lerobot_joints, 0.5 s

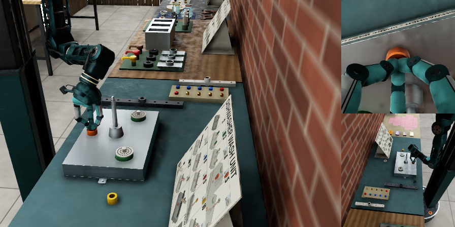R joints 50 -13 114 -41 -103 -92, 163 -208 882, 1 -1 -100, 84 55 0, 0, tips 0 -6 151, 5 3 152, -5 3 152. Torso joints 799. Base. Camera 334 -1260 1504, 9 87 -49, 99 -10 0
{"j1.pos": 50.0, "j2.pos": -13.0, "j3.pos": 114.5, "j4.pos": -40.9, "j5.pos": -102.7, "j6.pos": -91.8, "grip.pos": 0, "thumb_x.pos": 0.0, "thumb_y.pos": -5.6, "thumb_z.pos": 151.4, "index_x.pos": 5.1, "index_y.pos": 3.0, "index_z.pos": 151.6, "middle_x.pos": -5.1, "middle_y.pos": 3.0, "middle_z.pos": 151.7, "t1.pos": 799.3, "forward.pos": 0.0, "left.pos": 0.0, "turn_left.pos": 0.0}

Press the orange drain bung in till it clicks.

{"j1.pos": 49.5, "j2.pos": -12.6, "j3.pos": 117.1, "j4.pos": -42.8, "j5.pos": -104.9, "j6.pos": -94.7, "grip.pos": 52, "thumb_x.pos": 0.0, "thumb_y.pos": -45.9, "thumb_z.pos": 152.3, "index_x.pos": 41.2, "index_y.pos": 24.0, "index_z.pos": 152.2, "middle_x.pos": -41.3, "middle_y.pos": 24.0, "middle_z.pos": 152.2, "t1.pos": 798.7, "forward.pos": 0.0, "left.pos": 0.0, "turn_left.pos": 0.0}
